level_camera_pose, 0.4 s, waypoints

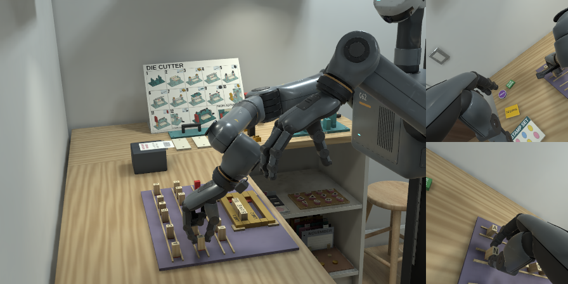R -50 579 1085, 0 100 -1, -100 0 8, 3, tips 16 32 124, 25 60 125, 6 44 70, -13 40 62. L 141 339 900, 0 100 0, 97 0 26, 96, tips 17 13 122, 29 -106 123, 6 -107 125, -18 -107 121. Camera 1449, -1 31 95, 100 4 0
R488645521500600499400500508003t500500500i500500500m500500500r500500500 L535585475500600500597500526096t500500500i500500500m500500500r500500500

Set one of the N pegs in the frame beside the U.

R492635533500600499400500508000t501506498i499493498m500501497r500501497
